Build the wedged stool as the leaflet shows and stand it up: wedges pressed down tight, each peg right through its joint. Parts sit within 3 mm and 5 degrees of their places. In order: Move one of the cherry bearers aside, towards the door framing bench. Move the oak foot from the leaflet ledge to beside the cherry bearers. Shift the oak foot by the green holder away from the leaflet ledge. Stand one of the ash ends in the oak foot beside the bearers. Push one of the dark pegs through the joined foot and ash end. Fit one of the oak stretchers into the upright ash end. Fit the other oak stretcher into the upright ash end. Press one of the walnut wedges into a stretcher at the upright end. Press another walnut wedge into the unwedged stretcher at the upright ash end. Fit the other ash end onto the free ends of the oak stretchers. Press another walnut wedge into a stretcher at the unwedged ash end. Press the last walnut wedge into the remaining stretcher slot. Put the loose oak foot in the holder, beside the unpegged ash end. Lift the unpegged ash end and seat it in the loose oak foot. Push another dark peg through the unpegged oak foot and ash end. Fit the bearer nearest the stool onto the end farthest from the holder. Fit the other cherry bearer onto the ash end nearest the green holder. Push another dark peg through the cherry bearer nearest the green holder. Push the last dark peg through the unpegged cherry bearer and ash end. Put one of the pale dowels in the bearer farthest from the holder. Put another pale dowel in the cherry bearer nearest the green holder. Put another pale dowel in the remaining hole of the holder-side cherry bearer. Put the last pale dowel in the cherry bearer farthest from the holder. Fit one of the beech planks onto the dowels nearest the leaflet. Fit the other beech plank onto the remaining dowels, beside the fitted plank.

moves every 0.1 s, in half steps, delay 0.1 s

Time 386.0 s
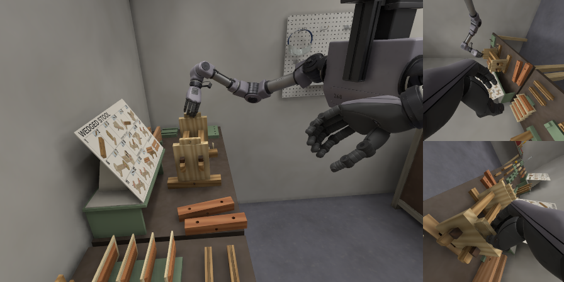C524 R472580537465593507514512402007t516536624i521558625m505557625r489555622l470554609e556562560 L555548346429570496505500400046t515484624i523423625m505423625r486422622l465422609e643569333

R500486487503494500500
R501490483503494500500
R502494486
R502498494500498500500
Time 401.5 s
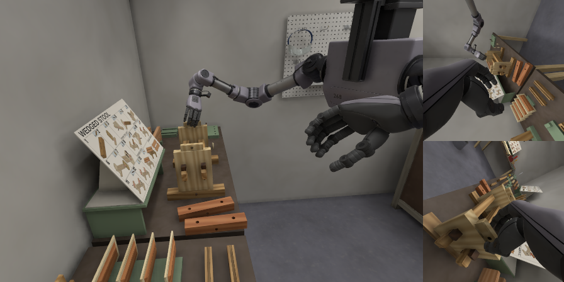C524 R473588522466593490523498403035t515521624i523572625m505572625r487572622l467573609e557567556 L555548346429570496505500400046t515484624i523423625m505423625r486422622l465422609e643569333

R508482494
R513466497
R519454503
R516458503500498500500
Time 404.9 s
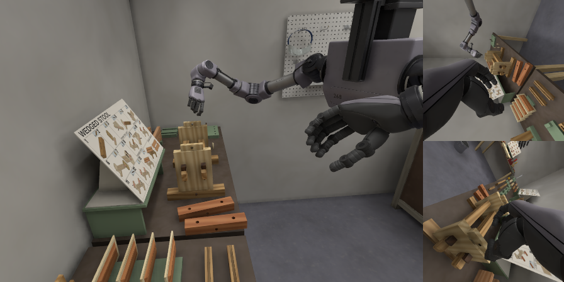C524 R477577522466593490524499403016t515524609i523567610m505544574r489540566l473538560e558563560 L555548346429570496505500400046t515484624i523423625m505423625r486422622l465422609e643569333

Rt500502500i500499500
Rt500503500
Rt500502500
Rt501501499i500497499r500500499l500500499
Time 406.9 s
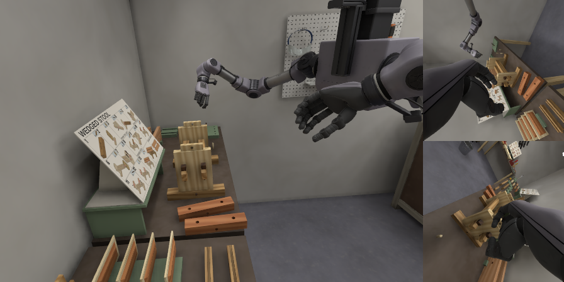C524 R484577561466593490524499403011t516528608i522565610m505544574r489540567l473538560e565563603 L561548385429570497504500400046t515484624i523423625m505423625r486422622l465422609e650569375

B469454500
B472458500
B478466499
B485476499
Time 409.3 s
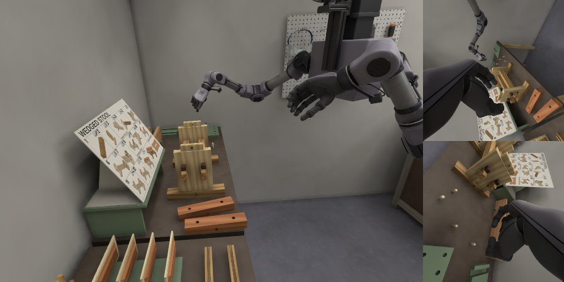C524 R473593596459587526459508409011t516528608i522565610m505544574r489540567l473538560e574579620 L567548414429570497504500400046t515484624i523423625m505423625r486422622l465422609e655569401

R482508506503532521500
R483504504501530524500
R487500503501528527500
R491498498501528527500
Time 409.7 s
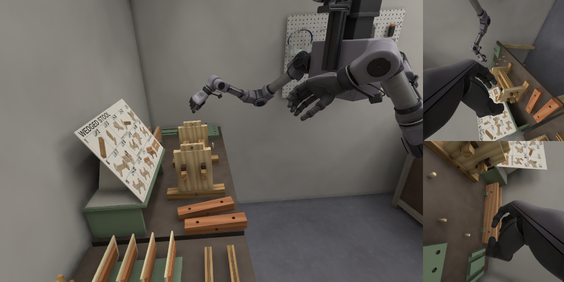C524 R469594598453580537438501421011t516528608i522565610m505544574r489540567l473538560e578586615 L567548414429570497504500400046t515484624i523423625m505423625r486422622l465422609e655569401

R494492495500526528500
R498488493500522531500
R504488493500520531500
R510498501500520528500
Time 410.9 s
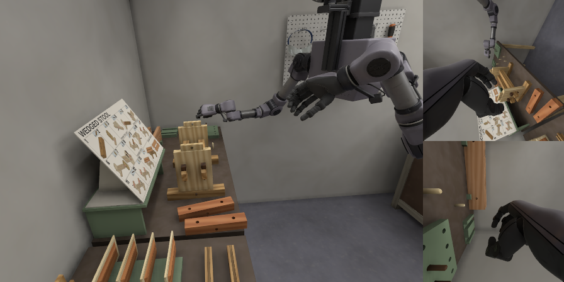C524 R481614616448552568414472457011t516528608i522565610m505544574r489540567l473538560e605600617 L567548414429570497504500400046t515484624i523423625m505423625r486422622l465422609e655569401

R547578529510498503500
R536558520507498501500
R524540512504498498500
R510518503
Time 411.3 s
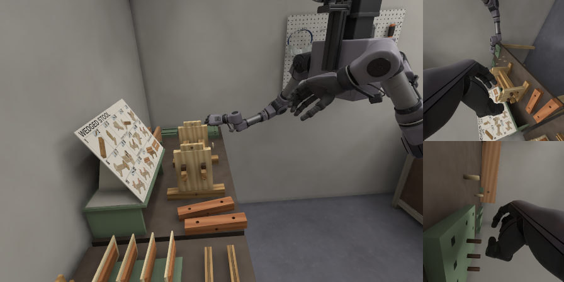C524 R490629622447546572415473454011t516528608i522565610m505544574r489540567l473538560e612600620 L567548414429570497504500400046t515484624i523423625m505423625r486422622l465422609e655569401

hold
hold
hold
hold
R495502506500500503500
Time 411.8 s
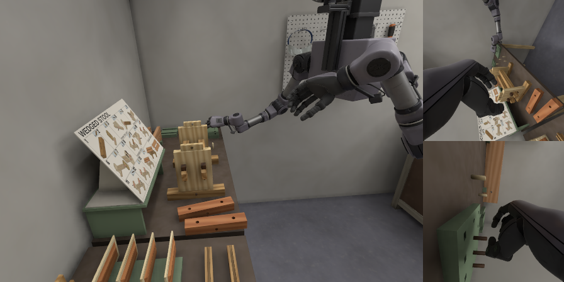C524 R490631622447546572415474454011t516528608i522565610m505544574r489540567l473538560e613600621 L567548414429570497504500400046t515484624i523423625m505423625r486422622l465422609e655569401

R490506515
R481512526
R476518532502500501500
R477518530
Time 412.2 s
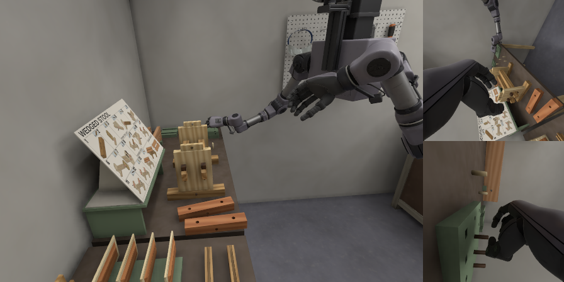C524 R487633626447545572415473454011t516528608i522565610m505544574r489540567l473538560e609599621 L567548414429570497504500400046t515484624i523423625m505423625r486422622l465422609e655569401

R482516524
R489510517
R491506511
hold
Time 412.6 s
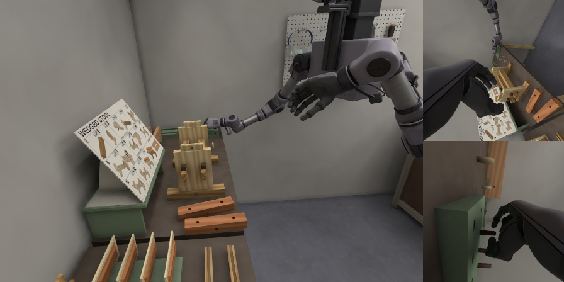C524 R484636631447544572415473454011t516528608i522565610m505544574r489540567l473538560e606597621 L567548414429570497504500400046t515484624i523423625m505423625r486422622l465422609e655569401

R499502502
hold
hold
Rt500502500i500498500
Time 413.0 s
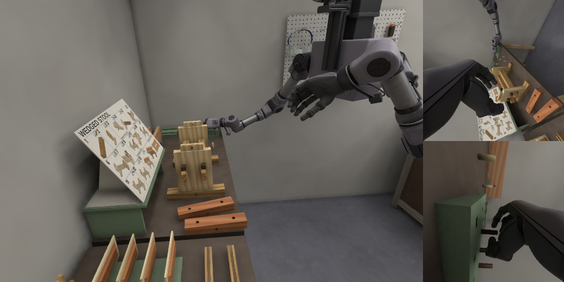C524 R483636631446544572416473454011t516528608i522564610m505544574r489540567l473538560e605597621 L567548414429570497504500400046t515484624i523423625m505423625r486422622l465422609e655569401

Rt500505500i500495500
Ri500495500
Ri500495500
Rt500502500i500495500
Rt500502500i500495500
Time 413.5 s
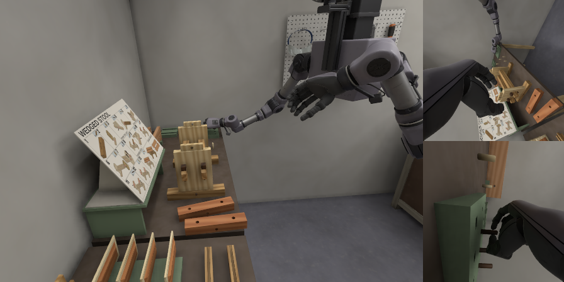C524 R483636631446544572416473454003t516533608i522558610m505544574r489540567l473538560e605597621 L567548414429570497504500400046t515484624i523423625m505423625r486422622l465422609e655569401

Rt500503500i500495500
Rt500499499i500499499
Rt500502499i500497498m500500499r500500499l500500499
Rt501504498i500496497m500500497r500500497l500500497
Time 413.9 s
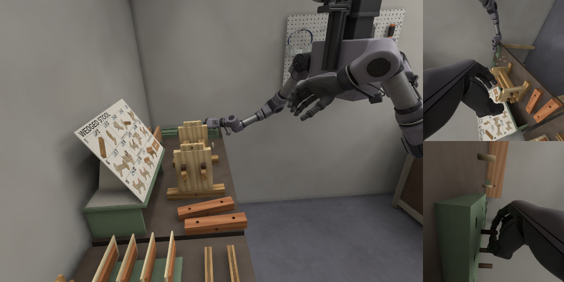C524 R483636631446544572416473454001t515533608i522555610m505544574r489540567l473538560e605597621 L567548414429570497504500400046t515484624i523423625m505423625r486422622l465422609e655569401

Rt501505498
Rt501506498i500495498m500500497r500500497l500500498
Rm500500497r500500497l500500498
Rm500500497r500500497l500500498
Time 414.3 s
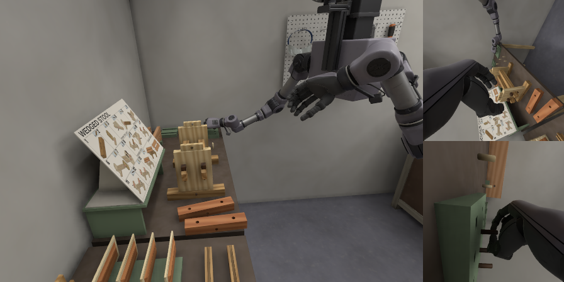C524 R483636631446544572416473454000t516535608i521554609m505544570r489540563l473538556e605597621 L567548414429570497504500400046t515484624i523423625m505423625r486422622l465422609e655569401

Rm500500497r500500497l500500498
R500498500
R500490500m500500497r500501497l500501498
R500480500
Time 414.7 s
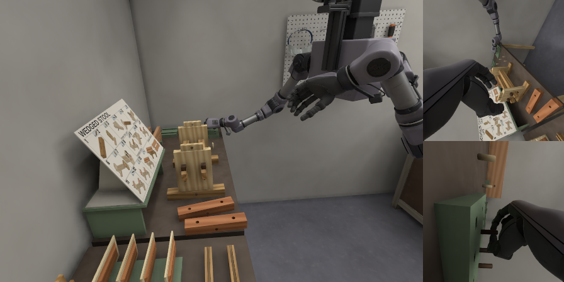C524 R483636631447544572416473454000t515535608i521554610m505544567r489540559l473538554e606597622 L567548414429570497504500400046t515484624i523423625m505423625r486422622l465422609e655569401

R500462500m500500497r500501498l500501498
R498448499497500500500
R492442491492502501500m500501498r500501498l500501498
R486442483485506503500
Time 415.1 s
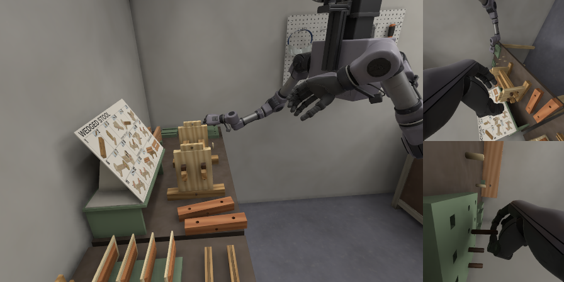C524 R483626631446546571416472454000t515535608i521554610m505544564r488542557l472539552e606595625 L567548414429570497504500400046t515484624i523423625m505423625r486422622l465422609e655569401

R476446472475508505500
R470448462469510506500
R470452454465508505500
R471454447462506502500
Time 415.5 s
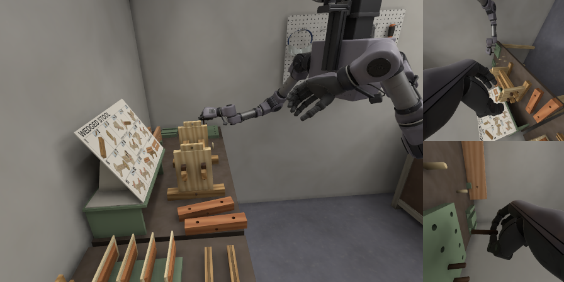C524 R478615624449558563414461466000t515535608i521554610m505545563r488542556l472540551e601596620 L567548414429570497504500400046t515484624i523423625m505423625r486422622l465422609e655569401

R472456443462502499500
R473456436463498498500
R477454428464494496500
R479456425464492496500
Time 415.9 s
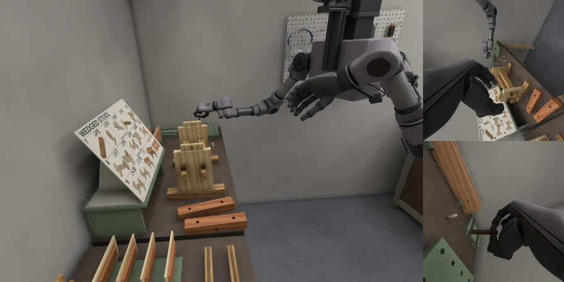C524 R472606610450574544414454479000t515535608i521554610m505545563r488542556l472540551e593597613 L567548414429570497504500400046t515484624i523423625m505423625r486422622l465422609e655569401

R480466424464490496500
R482482425464488493500
R484514432464492493500
R483546439464496493500
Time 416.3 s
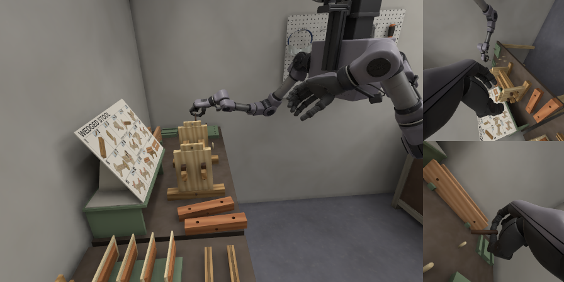C524 R468601592450585519413452485000t515535608i521554610m505545563r488542556l472540551e587598604 L567548414429570497504499400046t515484624i523423625m505423625r486422622l465422609e655569401

R485566440462500492500
R485572440462502492500
R489570439464502493500
R494572435464502490500
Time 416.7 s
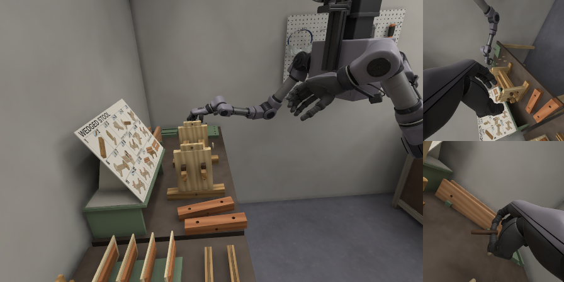C524 R464616578456589494410456499000t515535608i521554610m505545563r488542556l472540551e586600594 L567548414429570497504499400046t515484624i523423625m505423625r486422622l465422609e655569401

R497568432464502490500
R499566426464502490500
R505562426464504490500
R508560426464504490500
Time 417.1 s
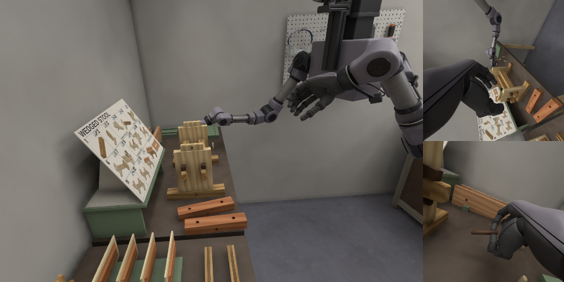C524 R464631561462587470407464512000t515535608i521554610m505545563r488542556l472540551e586602583 L567548414429570497504499400046t515484624i523423625m505423625r486422622l465422609e655569401

R515560426468504491500
R521558431475504492500
R523544454485502496500
R518528476494500498500
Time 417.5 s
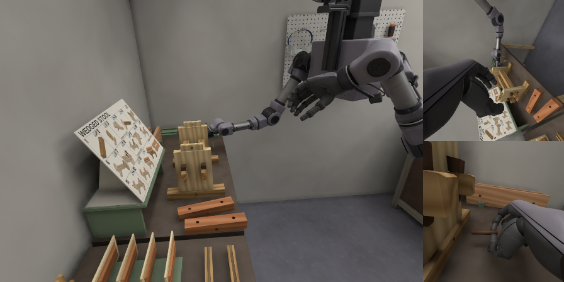C524 R468643545466581452406473521000t515535608i521554610m505545563r488542556l472540551e588603575 L567548414429570497504499400046t515484624i523423625m505423625r486422622l465422609e655569401

R509514492498500499500
R504506495
hold
hold
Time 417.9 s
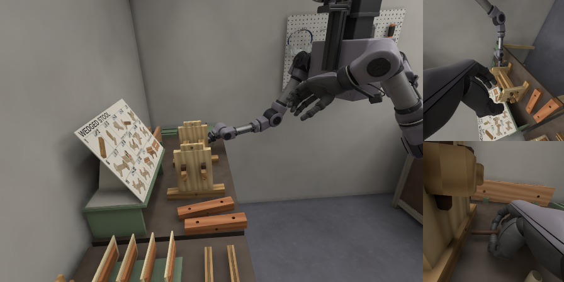C524 R470646543466581451406474522000t515535608i521554610m505545563r488542556l472540551e588603574 L567548414429570497504500400046t515484624i523423625m505423625r486422622l465422609e655569401

hold
R501500498498500499500
R501500496498502499500
R499500492498504499500
R501500490497504500500
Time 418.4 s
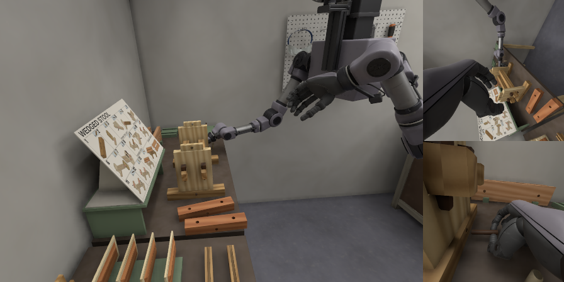C524 R470646542467580451406475523000t515535608i521554610m505545563r488542556l472540551e588603573 L567548414429570497504500400046t515484624i523423625m505423625r486422622l465422609e655569401

R501498493497502500500
R500500497
R500500497
R500500497
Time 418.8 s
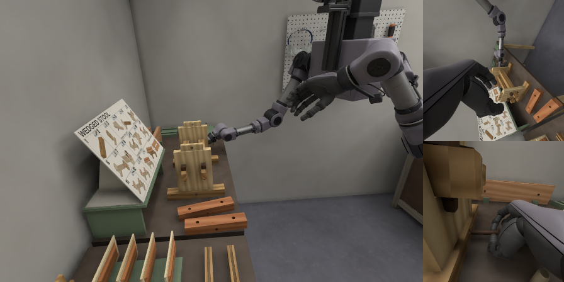C524 R470646541466580450406475525000t515535608i521554610m505545563r488542556l472540551e589603572 L567548414429570497504500400046t515484624i523423625m505423625r486422622l465422609e655569401

R501500493
R501500490
R501500490
R501500493
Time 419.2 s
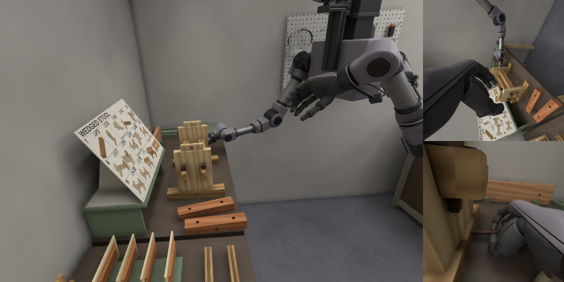C524 R470646539466580450406475525000t515535608i521554610m505545563r488542556l472540551e589603571 L567548414429570497504500400046t515484624i523423625m505423625r486422622l465422609e655569401

hold
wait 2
R500500500
R501500496498500499500
R501500493
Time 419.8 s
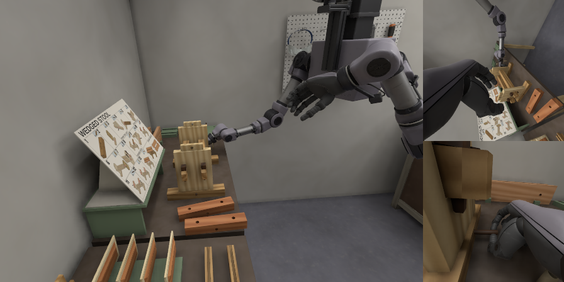C524 R470646538466580450406476525000t515535608i521554610m505545563r488542556l472540551e589603570 L567548414429570497504500400046t515484624i523423625m505423625r486422622l465422609e655569401

R501500490
R501500490500500497500
R501500490
R501500490
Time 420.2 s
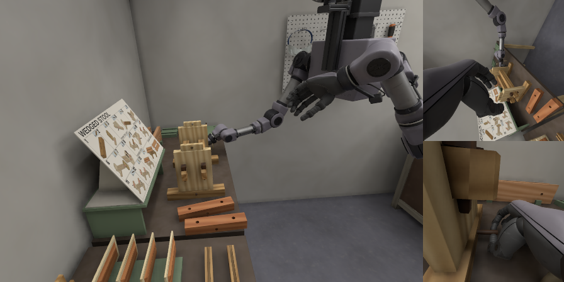C524 R470646536467580450406477525000t515535608i521554610m505545563r488542556l472540551e588603569 L567548414429570497504500400046t515484624i523423625m505423625r486422622l465422609e655569401

R501500490500498500500
R501500490498498499500
R501500490
hold
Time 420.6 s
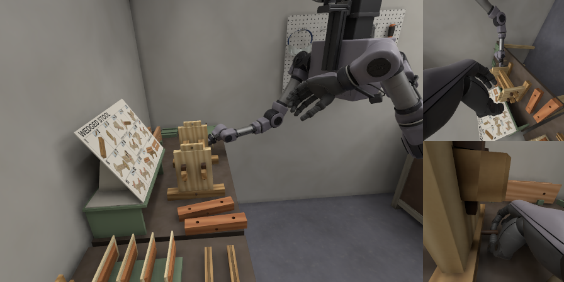C524 R470646534468580449406478524000t515535608i521554610m505545563r488542556l472540551e588602568 L567548414429570497504500400046t515484624i523423625m505423625r486422622l465422609e655569401

hold
hold
Rt502504498i500497498r500501500
Rt501501499i500499499r500501500
Rt500499500i500501500r500499500
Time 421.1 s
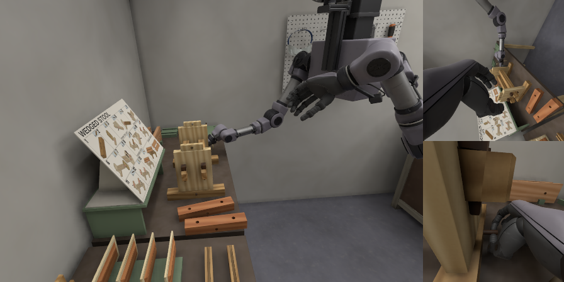C524 R470646534468580449405478524000t516535608i521554610m505545563r488543555l472540551e588602567 L567548414429570497504500400046t515484624i523423625m505423625r486422622l465422609e655569401

Rr500499500
Rt500499500i500501500
Rt500499500i500501500
Rt500497500i500503500
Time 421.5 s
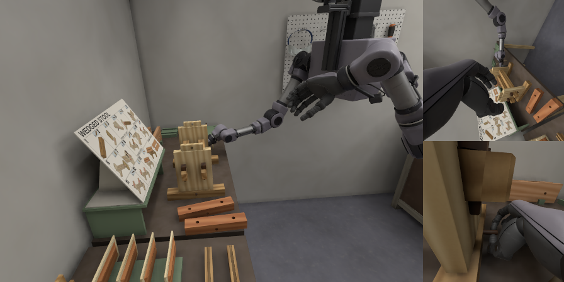C524 R470646534468580449405478524002t515533608i522556610m505545563r488542556l472540551e588602567 L567548414429570497504500400046t515484624i523423625m505423625r486422622l465422609e655569401

Rt500495500i501507500m500499503r500499503l500499502
Rt500496500m500500506r500499505l501498505
Rt500499500m500500506r500499508l501498506
Rt500501500i500501500m500500506l500499505
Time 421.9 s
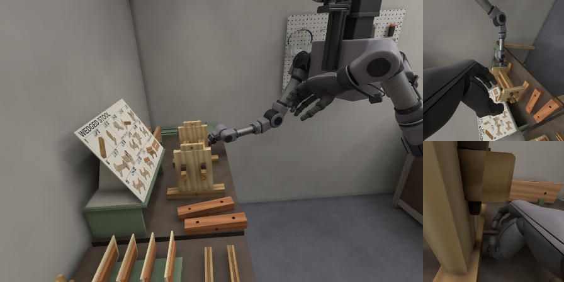C524 R470646534468580449405478524009t515529608i522562610m505544567r488541559l473538554e588602567 L567548414429570497504500400046t515484624i523423625m505423625r486422622l465422609e655569401

Rm500499505r500499505l500500504
Rm500499504
hold
hold
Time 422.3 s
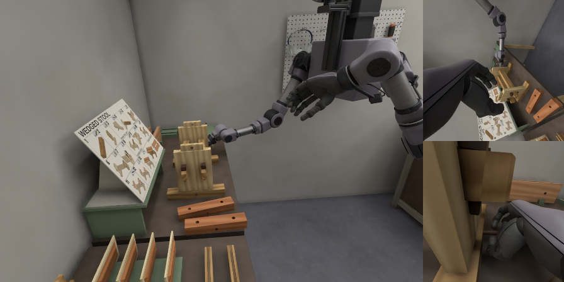C524 R470646534468580449405478524008t515530608i522563610m505543573r489540566l473538559e588602567 L567548414429570497504500400046t515484624i523423625m505423625r486422622l465422609e655569401

R499500510m500500501
R500500518500498500500
R502502523500492500500
R507504519500484500500
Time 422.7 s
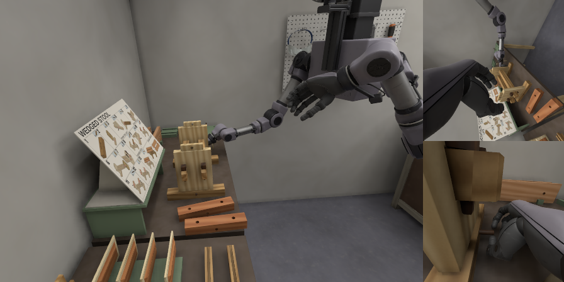C524 R471646537470580448405478522008t515530608i522563610m505543574r489540566l473538559e588603570 L567548414429570497504500400046t515484624i523423625m505423625r486422622l465422609e655569401

R511502512500478500500
R513502506500474500500
R512502502500476500500
R511502499500482500500
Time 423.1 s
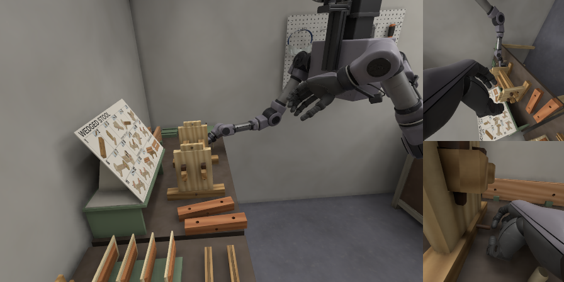C524 R473647538479580444403478505008t515530608i522563610m505543574r489540566l473538559e587603577 L567548414429570497504500400046t515484624i523423625m505423625r486422622l465422609e655569401

R508500491498490499500
R504500485
R501500483
R500500484
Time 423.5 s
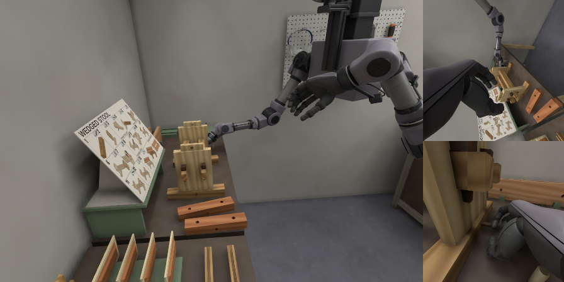C524 R475647536482580442402478501008t515530608i522563610m505543574r489540566l473538559e587602577 L567548414429570497504500400046t515484624i523423625m505423625r486422622l465422609e655569401

R500500484
R501500483
R502500486
hold
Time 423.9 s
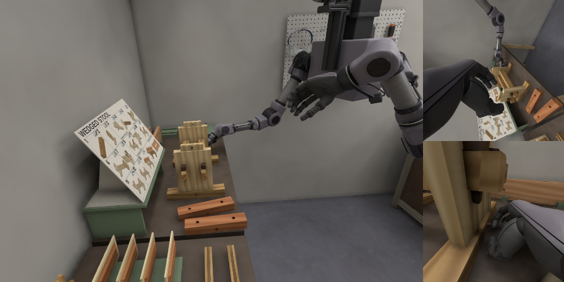C524 R475647532482580442402478501008t515530608i522563610m505543574r489540566l473538559e587602574 L567548414429570497504500400046t515484624i523423625m505423625r486422622l465422609e655569401

R499498504
R498500512
R497500519
R498500522
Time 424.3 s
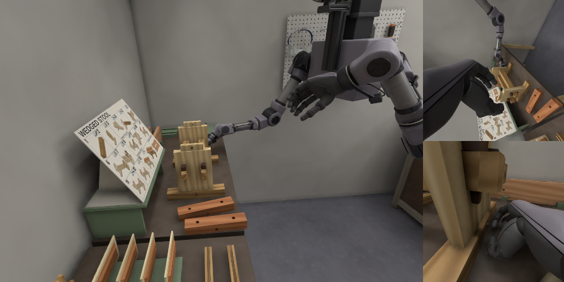C524 R475647534482580442402478501008t515530608i522563610m505543574r489540566l473538559e587602576 L567548414429570497504500400046t515484624i523423625m505423625r486422622l465422609e655569401

R500500516
hold
hold
hold
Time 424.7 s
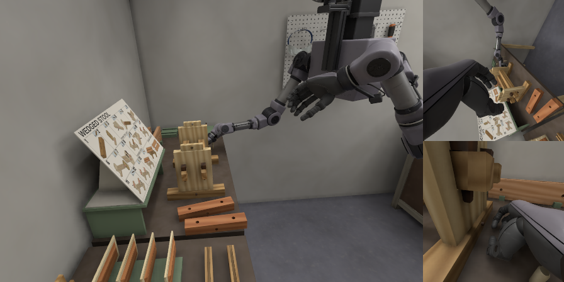C524 R475647536482580442402478501008t515530608i522563610m505543574r489540566l473538559e587602577 L567548414429570497504500400046t515484624i523423625m505423625r486422622l465422609e655569401

R496498505 L494510495502496501500t500502500i500498500m500498500r500498500l500498500
R491492511 L483526489504492501500t500505500i501495500m500495500r500495500l499495500
R477476515 L471548478507486501500t500508500i501492500m500492500r499492500l499494500
R467460517502498501500 L462568471507478504500t500508500i501492500m500492500r499492500l499495501
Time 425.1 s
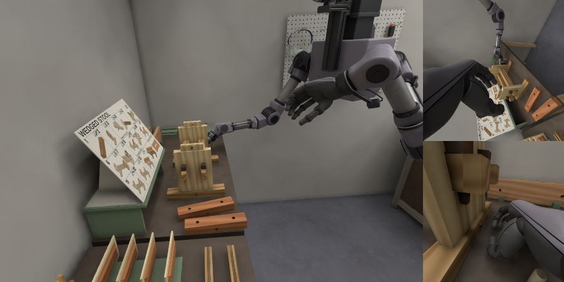C524 R472645538482580442402478501008t515530608i522563610m505543574r489540566l473538559e585601578 L563553412429570495510503401055t515488624i524418626m505418625r486417622l465418609e655572403

R475446523506496502500 L460584464507474504500
R496440533512496505500 L467590462506474502500r500498500l500498500
R524440543515494507500 L474598463504474501500l500498499
R550444547518492507500 L480596465502474501500
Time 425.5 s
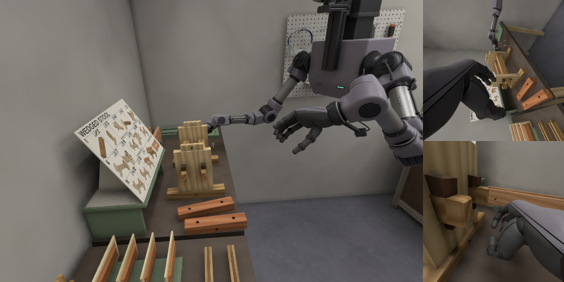C524 R471632545481583448403475496008t515530608i522563610m505543574r489540566l473538559e585601585 L555573403430569485529508405065t515494624i524413625m505413625r486412622l464415610e657582410

R566442545520490507500 L487602466498474499500l499496499
R573440538519488508500 L494604466497474497500
R577450523518488507500 L502602470495476496500
R582464508519488505500 L509600471493478496500l500499500
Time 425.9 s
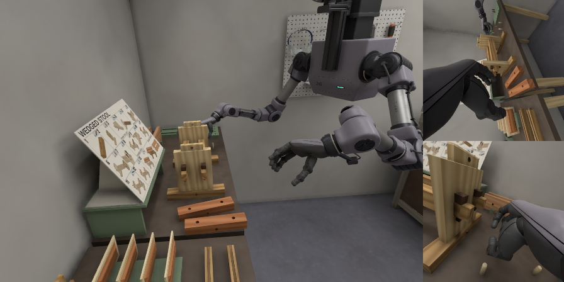C524 R486620554479589459406470485008t515530608i522563610m505543574r489540566l473538559e596604599 L554595395435570471546507412066t515494624i524413625m505413625r486412622l463412609e661592418

R583482494520486504500 L513598475493480496500l500501500
R579498483519486503500 L518592479493482496500
R559506482512488502500 L516566484493486496500
R540508487507492501500 L511544491495492496500
